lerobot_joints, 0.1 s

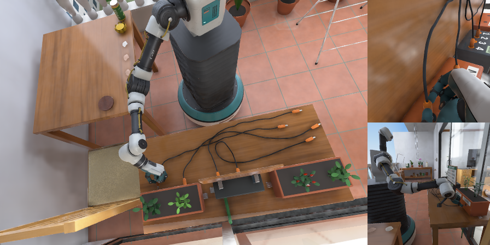R joints 30 51 68 78 -58 -120, 577 -588 44, 68 -40 -62, 30 92 -26, 2, tips 18 35 107, 18 59 109, 7 45 63, -11 43 56, -22 41 51. Torso joints 235. Base. Camera 748 -345 1020, -36 1 -93, 46 87 -17
{"j1.pos": 29.9, "j2.pos": 51.2, "j3.pos": 67.7, "j4.pos": 77.8, "j5.pos": -57.8, "j6.pos": -120.2, "grip.pos": 2, "thumb_x.pos": 17.9, "thumb_y.pos": 34.5, "thumb_z.pos": 106.6, "index_x.pos": 18.4, "index_y.pos": 59.1, "index_z.pos": 108.5, "middle_x.pos": 6.6, "middle_y.pos": 44.6, "middle_z.pos": 62.8, "ring_x.pos": -10.5, "ring_y.pos": 42.7, "ring_z.pos": 56.2, "little_x.pos": -21.8, "little_y.pos": 41.4, "little_z.pos": 51.2, "t1.pos": 235.2, "forward.pos": 0.0, "left.pos": 0.0, "turn_left.pos": 0.0}

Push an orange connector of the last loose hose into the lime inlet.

{"j1.pos": 32.6, "j2.pos": 50.8, "j3.pos": 65.3, "j4.pos": 77.8, "j5.pos": -60.3, "j6.pos": -122.7, "grip.pos": 0, "thumb_x.pos": 20.2, "thumb_y.pos": 59.5, "thumb_z.pos": 87.6, "index_x.pos": 24.1, "index_y.pos": 32.9, "index_z.pos": 88.3, "middle_x.pos": 6.6, "middle_y.pos": 44.6, "middle_z.pos": 62.8, "ring_x.pos": -10.7, "ring_y.pos": 43.0, "ring_z.pos": 55.8, "little_x.pos": -21.1, "little_y.pos": 40.9, "little_z.pos": 51.5, "t1.pos": 235.2, "forward.pos": 0.0, "left.pos": -0.1, "turn_left.pos": 0.0}
